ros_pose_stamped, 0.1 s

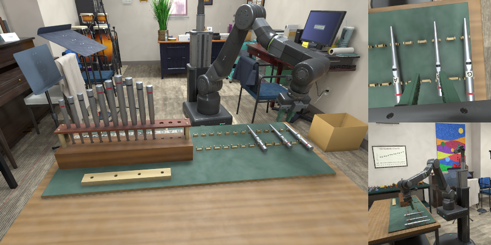R 546 162 130, -27 2 -96, 13 99 -2, 31. Base. Camera 1214 -416 541, -85 19 -48, 22 98 0
pose: {position: {x: 0.5464, y: 0.1622, z: 0.1299}, orientation: {x: -0.064, y: -0.988, z: -0.001, w: 0.139}}
gripper: {position: 0.0313}
base: {forward: 0.0000, left: 0.0000, turn_left: 0.000}

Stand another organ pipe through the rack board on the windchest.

pose: {position: {x: 0.5573, y: 0.2134, z: 0.1207}, orientation: {x: -0.060, y: -0.977, z: -0.009, w: 0.202}}
base: {forward: 0.0000, left: -0.0002, turn_left: 0.000}
